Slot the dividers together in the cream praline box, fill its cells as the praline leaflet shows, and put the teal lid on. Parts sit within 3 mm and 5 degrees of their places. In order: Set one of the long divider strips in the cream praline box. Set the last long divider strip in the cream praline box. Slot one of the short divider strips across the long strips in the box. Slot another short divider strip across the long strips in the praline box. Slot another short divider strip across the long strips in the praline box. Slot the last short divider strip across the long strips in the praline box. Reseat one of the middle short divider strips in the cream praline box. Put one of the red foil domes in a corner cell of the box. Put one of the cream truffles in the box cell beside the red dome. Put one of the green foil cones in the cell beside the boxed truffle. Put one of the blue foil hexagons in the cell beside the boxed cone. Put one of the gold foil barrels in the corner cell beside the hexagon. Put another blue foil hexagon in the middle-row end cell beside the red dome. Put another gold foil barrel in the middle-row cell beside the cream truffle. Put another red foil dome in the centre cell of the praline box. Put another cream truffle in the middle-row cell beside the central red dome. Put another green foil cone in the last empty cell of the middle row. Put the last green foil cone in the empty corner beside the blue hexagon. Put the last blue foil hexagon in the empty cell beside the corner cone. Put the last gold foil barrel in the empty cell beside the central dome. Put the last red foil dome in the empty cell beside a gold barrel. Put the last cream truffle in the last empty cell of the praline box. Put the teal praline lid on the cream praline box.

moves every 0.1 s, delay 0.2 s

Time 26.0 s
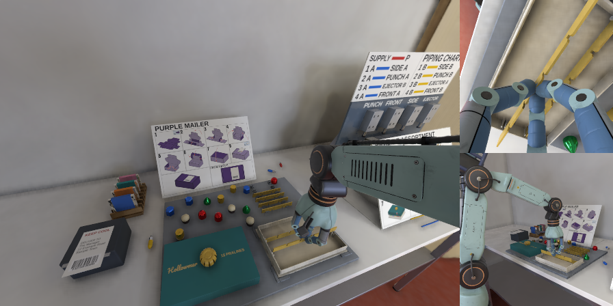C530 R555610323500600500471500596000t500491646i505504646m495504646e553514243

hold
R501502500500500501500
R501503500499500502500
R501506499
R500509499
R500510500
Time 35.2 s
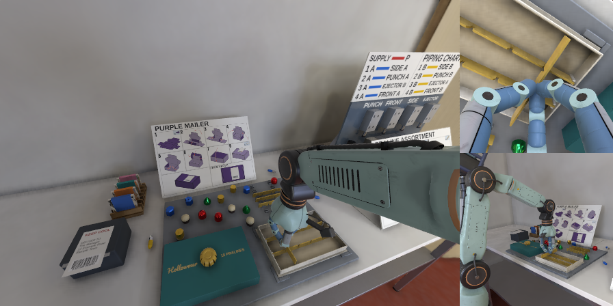C530 R538612323500600500404500471000t500491647i506504646m494504646e552515245

R500506500
hold
Rt500518489i485486487m515485488
hold
hold
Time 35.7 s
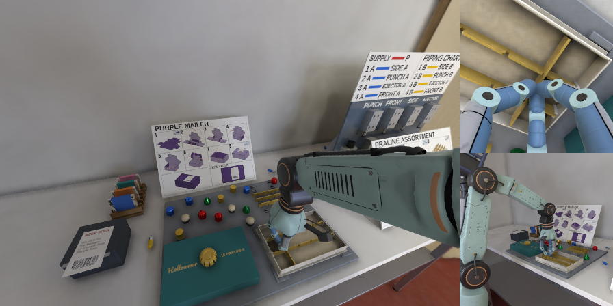C530 R538615323500600500404500471000t500491647i506504646m494504646e552515246

Rt500510495i492493494m508492494
R500499500t500501500i500501500m501500500
Rt500498500i502501500m498501500
R500499500t500496500i503502500m496502500
R500498500t500493499i506503499m493503499
R500497500t500494499i506503500m492503500
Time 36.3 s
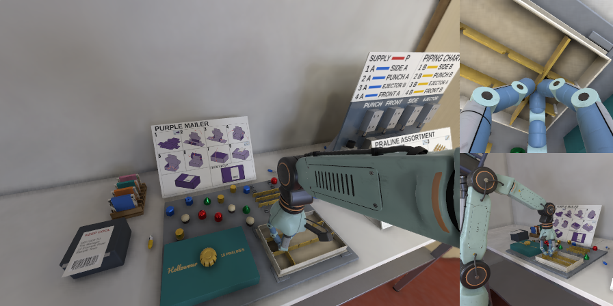C530 R538615323500600500404500471004t500488647i508506647m493505647e552515246

R500497500t500497499i505502500m495502500
R500496500
R500493500t500501500
R500491500
R500494500
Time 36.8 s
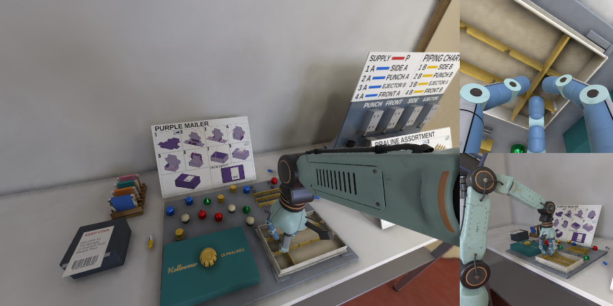C530 R538613323500600500404500471016t500483646i514508646m486508646e552515244

hold
hold
hold
R500496504500503500500t500494500i505503500m495503500
R501493508500506500500
R501494513500511500500
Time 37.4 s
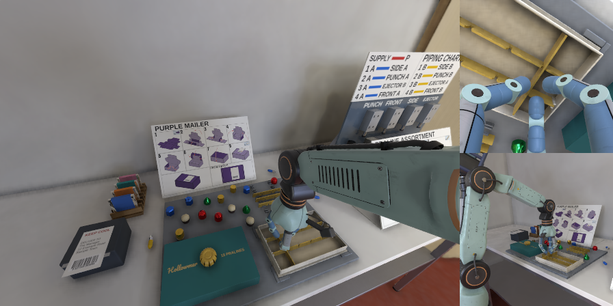C530 R538611323500600500404500472016t500484646i514508646m486508646e552515244

R502495516500516500500
R502496517500519500500
R502497517500519500500
R501498517500519500500
R501499518500519500500
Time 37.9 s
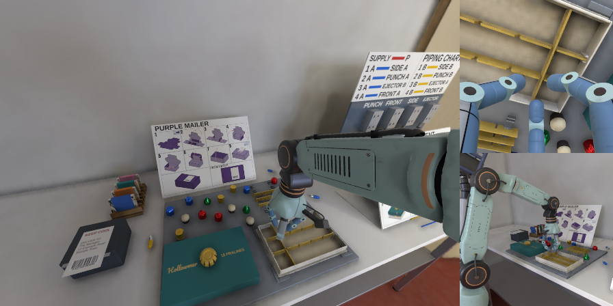C530 R539608331500600500400500498027t500478646i519511646m481511646e552516250

R502499518500519500500
R502500518500519500500
R502500517500519500500
R502500518501519500500
R502500518501519500500
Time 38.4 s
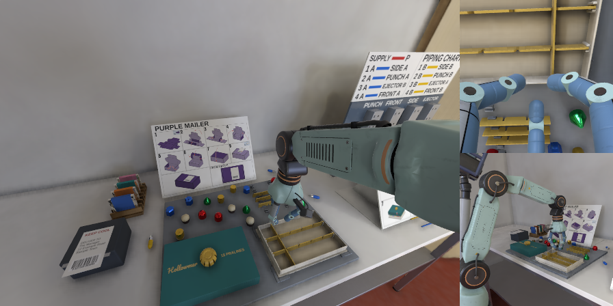C530 R540607340500600500406500533028t500478646i519511646m481511646e551519259

R502500518500519500500
R502500518500519500500
R502500518500519500500
R502501517500519500500
R502502517500519499500
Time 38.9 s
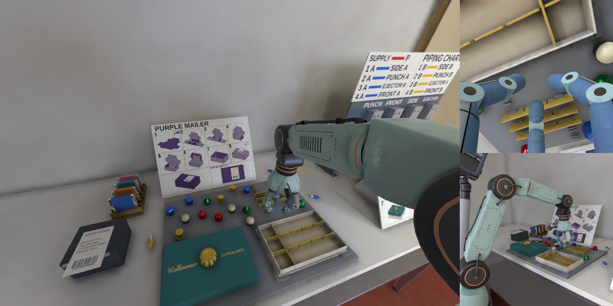C530 R541607350500600500423500564028t500478646i519511646m481511646e550523267

R502502518501519499500
R501502518501518500500
R501502516500518500500
R502503515500517500500
R502504513500514500500
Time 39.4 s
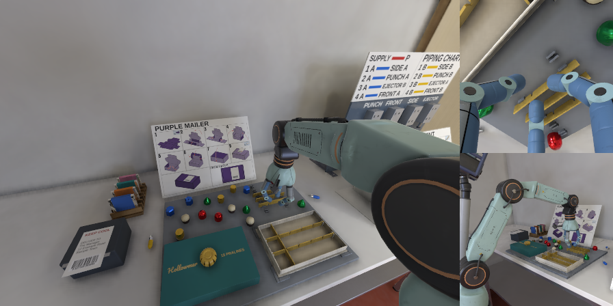C530 R542608360500600500451500587028t500478646i519511646m481511646e549528275

R501504511500510500500
R500505509501506500500
R500506507501504500500
hold
R501501501
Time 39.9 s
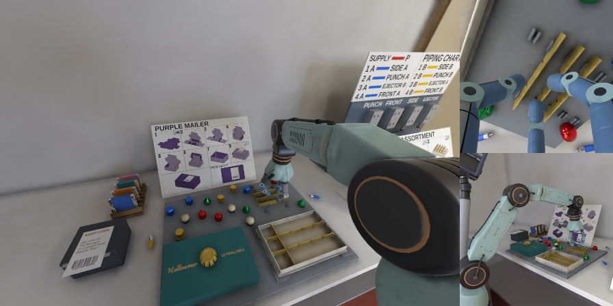C530 R543610366500600500470500595028t500478646i519511646m481511646e549532281

hold
hold
R499505498t500505500i496498500m504498500
R499509496
R499510497m504498500
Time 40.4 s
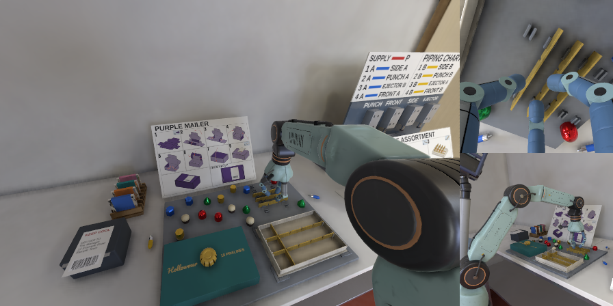C530 R543611366500600500471500596027t500478646i519511646m481511646e549532281

R500510499t500505500i496498500m504498500
R500508500t500505500i496498500m504498500
R500506500i496498500m504497500
Rt500505500i496497500m504497500
Rt500505500i496497500m504497500
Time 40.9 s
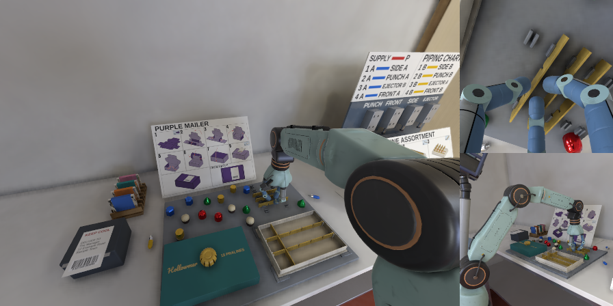C530 R543616365500600501471500596013t500486646i513508646m487508647e549533281

Rt500505500i496497500m504498500
Rt500499500i496497500m501500500
Ri495497500
Rt500499499i495496499
Rt500505498i496497497m505497498
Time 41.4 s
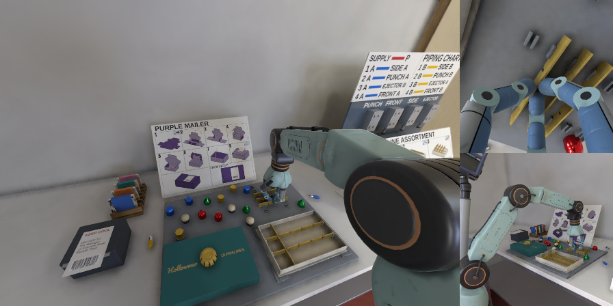C530 R543617365500600500470500596005t500489647i509505647m491506647e549533281

Rt500512495i490494493m512492493
Rt500517491i483490486m519489487
Rt500517491i481488485m519489486
Ri482488486m518489487
R500499500
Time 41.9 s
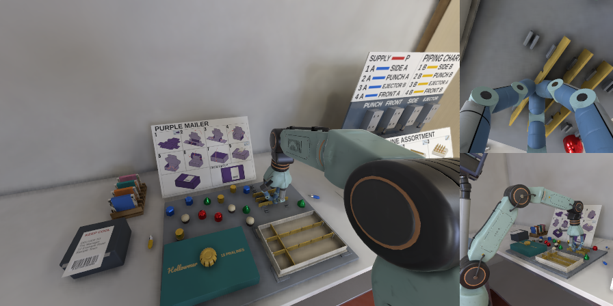C530 R543617365500600500471500596000t500491646i505504646m494504645e549533281

R500493500i483489487
R500486500500499500500
R501484497499494500500
R501486493500489500500
R502489489500485500500
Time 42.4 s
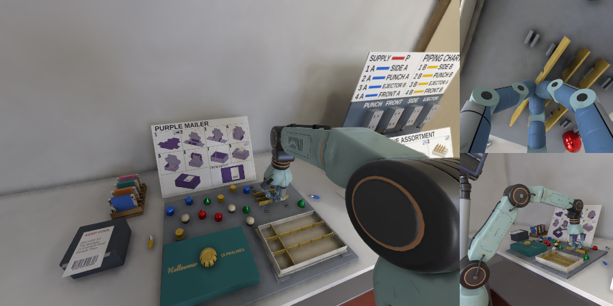C530 R543613365500600500469500595000t500491646i505504646m494504645e549532280

R502491487500483500500
R502493486500482500500
R502494485500482500500
R502495484499481500500
R502496484499481500500
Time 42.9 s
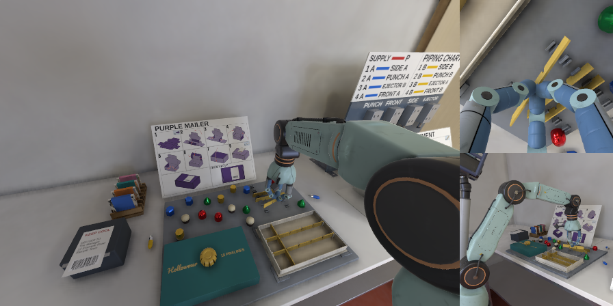C530 R544608359500600501442500582000t500491646i505504646m494504645e550527272

R503498484499482500500
R503498484500482500500
R502499484500482500500
R502500484500481500500i484489488
R502500484500481500500
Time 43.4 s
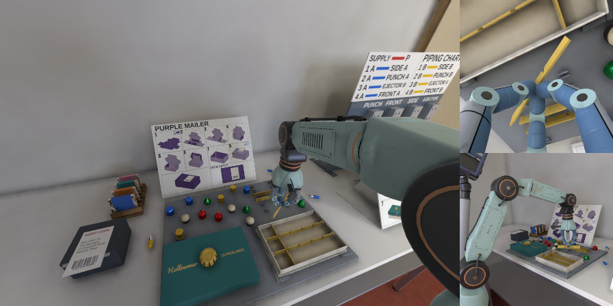C530 R545606350500600500418500557000t500491646i505504646m494504645e551522265

R503500484499482500500
R503500483500482500500
R502500484500482500500
R502500484500482500500
R502501484500481500500
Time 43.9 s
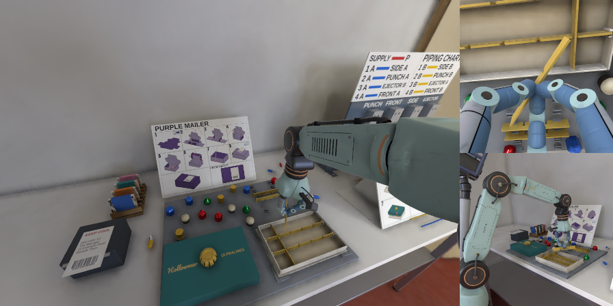C530 R546606341500600500403500525000t500491646i505504646m494504645e552519257

R503501484499481500500
R503501484499482500500
R502502484500483500500
R502502485500483500500
R502502487500486500500
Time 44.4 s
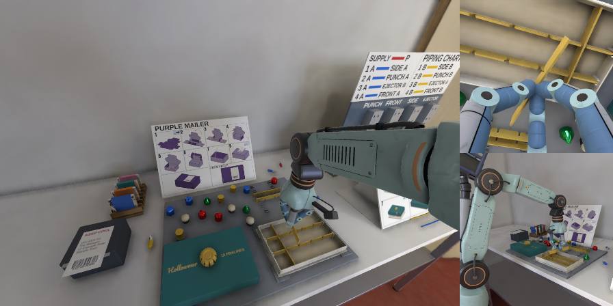C530 R548607332500600500400500491000t500491646i505504646m494504645e552516249

R501503490500490500500t500516491i484490489
R501504492500494500500
R501505494499497500500
hold
R500501499500499500500
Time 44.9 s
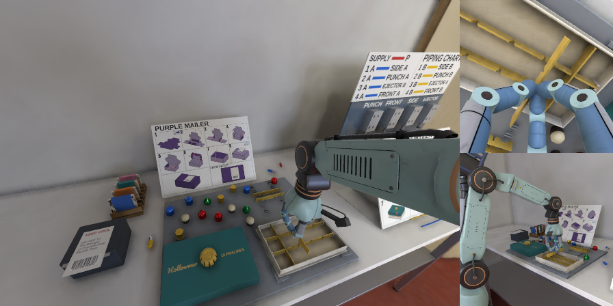C530 R548608326500600500404500471000t500492646i505505646m494505645e553515245

hold
hold
R501502500500501500500
R501504500
R501507500
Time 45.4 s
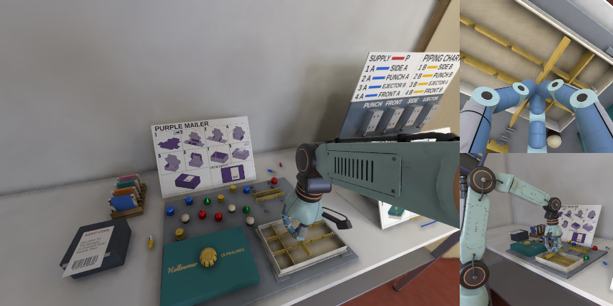C530 R548609326500600500405500470000t500492646i505505646m494505645e553515245

R500509500
R500510500
R500510500
R500508500
R500505500
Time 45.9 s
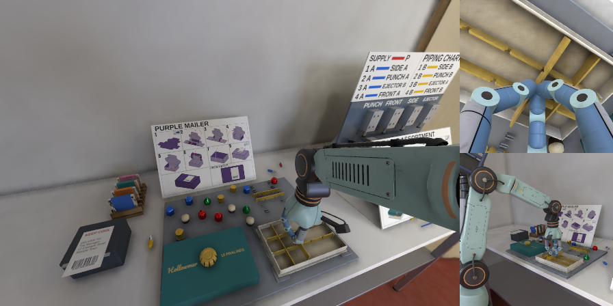C530 R549613326500600500404500471000t500492646i505505646m494505645e553515247

R500502500
R500501500
hold
hold
Rt501512493i488493492m513491491
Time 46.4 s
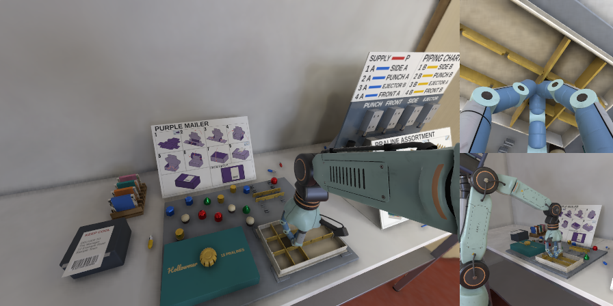C530 R549615326500600500404500471000t500492646i505505646m494505645e552515247

R500499500t500504498i496497498m505497498
Rt500499500i501500500m499500500
R500499500t500497500i503501500m497501500
R500498500t500495499i504502499m496502499
R500497500t500494500i506503500m495502500
R500496500i506502500
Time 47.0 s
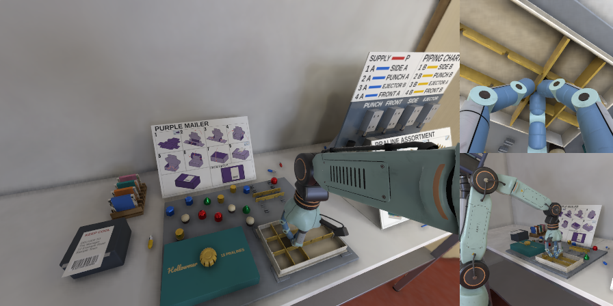C530 R549615326500600500404500471005t500488646i508506646m492506646e552515247

R500495500t500498501m496501501
R500493500
R500492500i501500501
R500494500
hold
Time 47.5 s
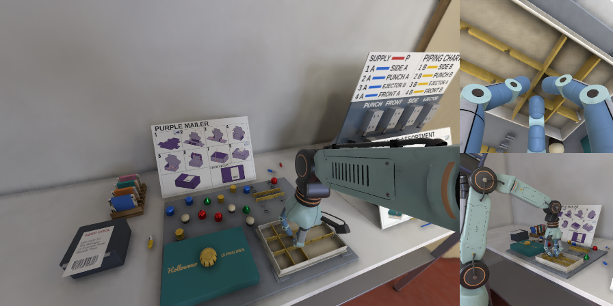C530 R549612326500600500404500471015t500484647i514508646m487508646e553515246

hold
hold
R499497504500503500500t500494500i505503500m494503501
R498493509500506500500
R498493514500511500500m495503500
R497495517500516500500
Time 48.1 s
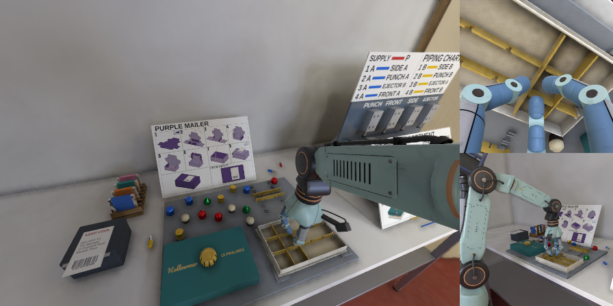C530 R548610327500600500404500474020t500481647i516509647m484509647e552515247

R497497519500519500500
R497497519500519500500
R497498518500519500500
R497499519500519500500
R497499519500519500500
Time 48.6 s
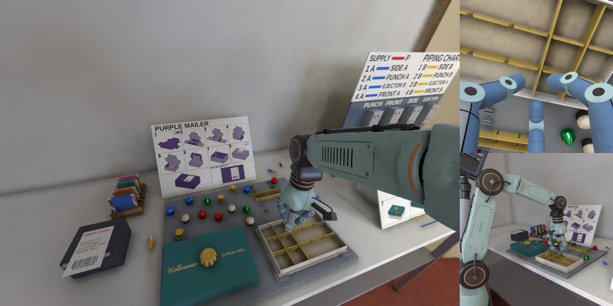C530 R547608336500600500400500505028t500478647i519511647m481511646e552518255

R496500519500519500500
R496500519501519500500
R497500519501519500500
R497500519500519500500
R497500519500519500500
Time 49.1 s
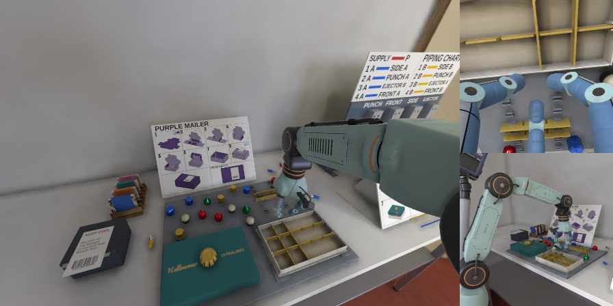C530 R545607347500600500408500540028t500478647i519511647m481511646e551522264

R497500519500519500500
R497500519500519500500
R496501519501519500500
R496501519501519500500
R497501519500519500500
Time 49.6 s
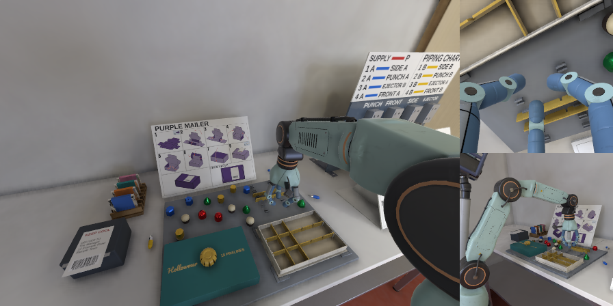C530 R544607357500600500428500570028t500478647i519511647m481511646e550527273

R497502519500519500500
R497503518500518500500
R497503517500517500500
R497504515500514500500
R498505512501511499500
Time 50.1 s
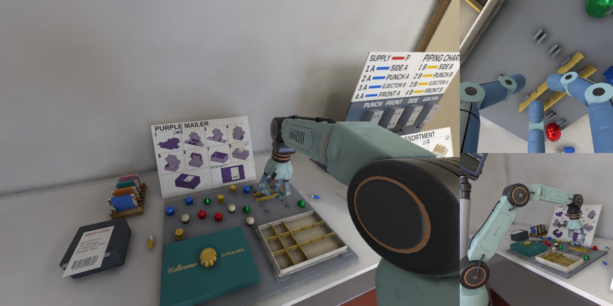C530 R542608367500600499457500590028t500478647i519511647m481511646e549534282

R499505509501507499500
R499505507500503500500
R499504504
hold
hold
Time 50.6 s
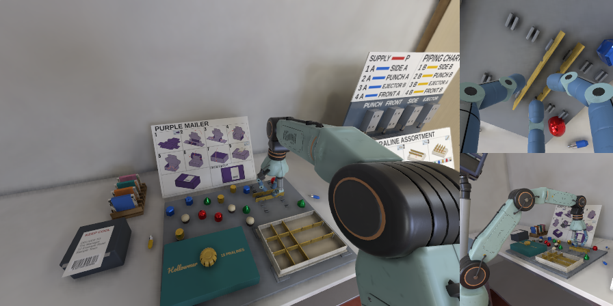C530 R541611372500600499470501595028t500478647i519511647m481511646e548538287

hold
R500504498501501500500t500506500i495497500m504498500
R500509497
R500511498t500506500i495497500m504498500
R500511499t500506500i495497500m504497500
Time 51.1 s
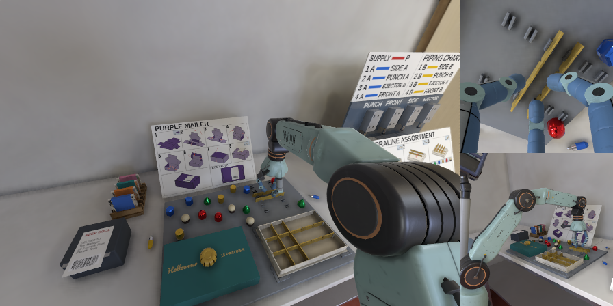C530 R541612372500600500471500596024t500481647i517510647m482510647e548537286

R500508500t500506500i495497500m504497500
R500505500t500506500i495497500m504497500
Rt500506499i494497499m505498500
Rt500504500i494497499m505498500
Rt500500499i499499499m505497500
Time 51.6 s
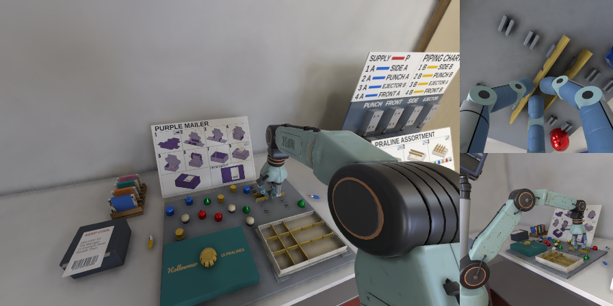C530 R541617372500600500471500596008t500489647i510506647m488507647e548537286

Rm505496499
R500499500t500500499m505496499
R500493500t500505498i495496497m504497497
R500486499500499500500t500512495i487492493m510493493
R502484496500494500500t500517491i481488488m516490488
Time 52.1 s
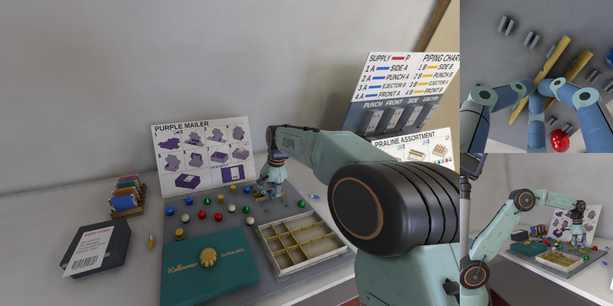C530 R541616372500600500471500596004t500489647i509505647m493505647e548537286

R503485492500489500500t500518490i481488486m518489486
R505487488500485500500i483488487
R506490486499483500500
R507493484499482500500m517489487
R507494484500482500500
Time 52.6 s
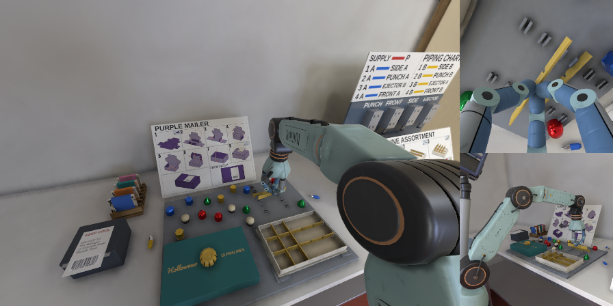C530 R542608368500600501454499589000t500491646i505504646m494504646e549533281

R507495483500481500500
R507497483500481500500
R508498483500482500500
R508498482499482500500i484487487
R507499482499482500500
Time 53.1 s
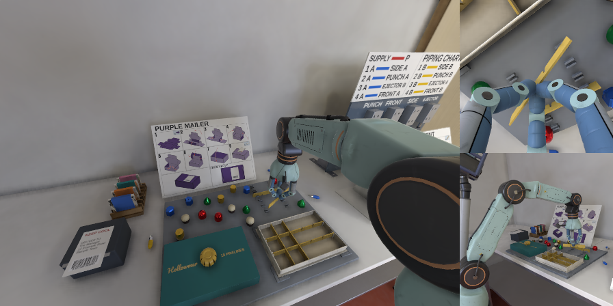C530 R546606359500600501427500568000t500491646i505504646m494504646e551526272

R507500483500481500500t500516491m516488488
R508500483500481500500
R508500483500482500500
R507500482500482500500
R507500482500482500500
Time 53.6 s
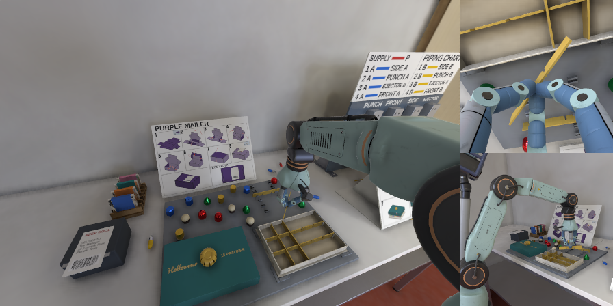C530 R550606349500600500408500539000t500491646i505504646m494504646e552522264

R507500483499481500500
R507501483499481500500
R508501483500481500500i484486487
R508501482500482500500
R507502483500482500500
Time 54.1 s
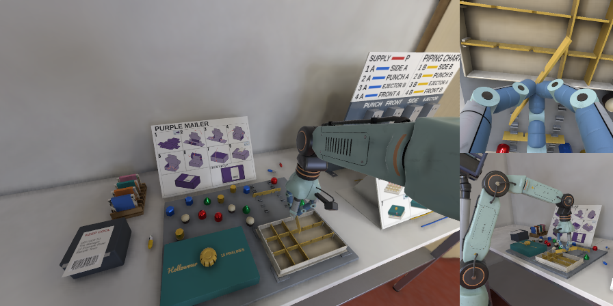C530 R554606340500600500400500505000t500491646i505504646m494504646e553518255

R506503485500483500500
R506503487500487500500
R505503489499491500500
R504504491499494500500
R503505493500496500500t500517490i485485487m515488488
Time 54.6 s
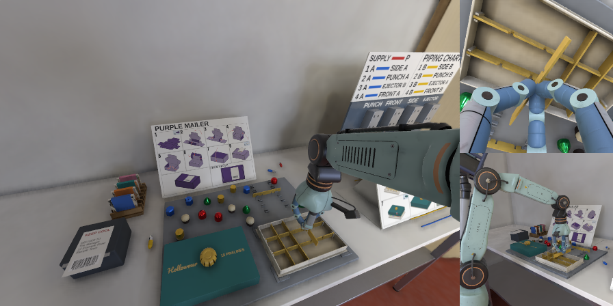C530 R558607332500600501403500476000t500491647i505504646m494504646e553516249

hold
R500501499
hold
hold
R500502500
R500504500
